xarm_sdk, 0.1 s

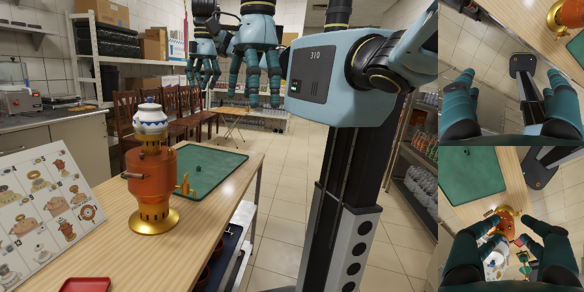R 393 -151 459, 1 0 -100, -56 83 -1, 31, tips 19 -24 131, 19 24 131, -19 23 131, -19 -24 131. L 361 195 464, 0 0 -100, 0 -100 0, 112, tips 19 66 131, 19 -66 131, -19 -66 131, -19 66 131. Base. Camera 532 629 510, -24 -92 -31, -97 24 5
right.set_servo_cartesian([392.8, -150.5, 458.7, -179.7, 0.4, -146.1])
right.set_gripper_position(239)
right.move_thumb(19.0, -24.1, 131.3)
right.move_index(18.6, 23.5, 130.7)
right.move_middle(-18.6, 23.4, 130.9)
right.move_ring(-18.6, -23.7, 130.9)
left.set_servo_cartesian([361.3, 195.5, 464.4, 179.9, 0.2, 0.0])
left.set_gripper_position(850)
left.move_thumb(18.6, 66.1, 131.0)
left.move_index(18.6, -66.1, 131.1)
left.move_middle(-18.6, -66.1, 131.1)
left.move_ring(-18.6, 66.1, 131.0)
base.move(0.0, 0.0, 0.0)

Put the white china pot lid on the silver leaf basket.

right.set_servo_cartesian([391.0, -151.0, 457.9, -179.8, -0.1, -146.0])
right.move_index(18.6, 23.4, 130.7)
right.move_middle(-18.6, 23.7, 131.6)
right.move_ring(-18.6, -23.1, 131.2)
left.set_servo_cartesian([361.6, 195.7, 464.3, 180.0, 0.1, 0.0])
base.move(-0.1, -0.1, 0.0)
